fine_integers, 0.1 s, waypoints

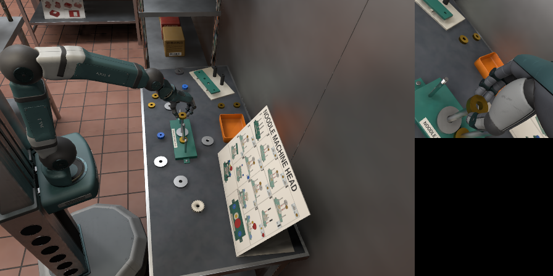R 526 13 130, 0 0 -100, 100 0 0, 26, tips 15 26 124, 23 67 125, 7 68 125. Base. Camera 193 -738 883, 36 58 -73, 89 -46 7
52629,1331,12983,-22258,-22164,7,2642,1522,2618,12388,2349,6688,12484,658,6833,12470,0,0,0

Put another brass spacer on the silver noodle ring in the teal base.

52647,1241,12737,-22217,-22210,49,1209,1685,4019,12062,2248,6012,12298,641,6256,12305,0,0,0
